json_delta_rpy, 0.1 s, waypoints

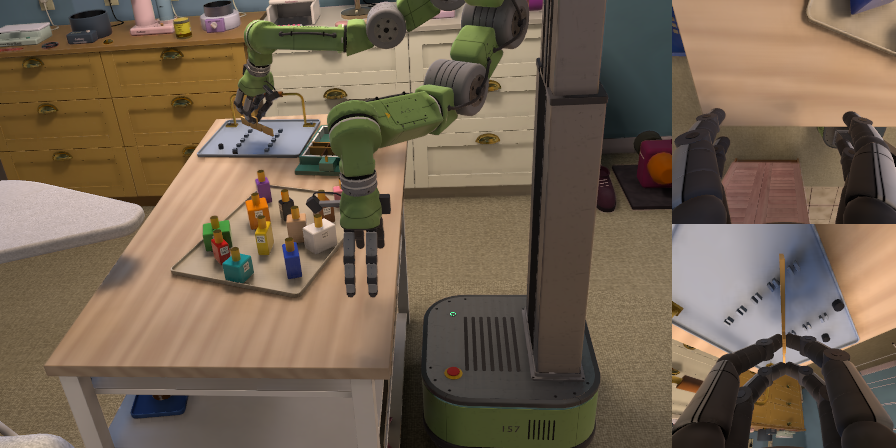R 680 -219 91, 32 -27 -91, 65 76 0, 0, tips 18 -6 146, 18 7 146, -18 6 145, -18 -4 145. L 288 536 95, 0 0 -100, 0 -100 0, 126, tips 18 74 147, 18 -74 147, -18 -74 147, -18 74 147. Base. Camera 136 1559 768, 17 -85 -49, -99 -14 -9

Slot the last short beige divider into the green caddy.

{"right": {"position": {"x": -10.4, "y": 1.5, "z": 0.0}, "rotation": {"roll": -0.2, "pitch": -0.3, "yaw": -6.0}, "thumb": {"thumb_x": 0.0, "thumb_y": 24.1, "thumb_z": -15.0}, "index": {"index_x": 0.0, "index_y": -36.5, "index_z": -25.5}, "middle": {"middle_x": 0.0, "middle_y": -33.8, "middle_z": -23.8}, "ring": {"ring_x": 0.0, "ring_y": 33.7, "ring_z": -23.8}}, "left": {"position": {"x": -0.2, "y": 0.1, "z": 0.0}, "rotation": {"roll": 0.0, "pitch": -0.1, "yaw": 0.0}}, "base": {"forward": 0.6, "left": -0.3, "turn_left": 0.0}}
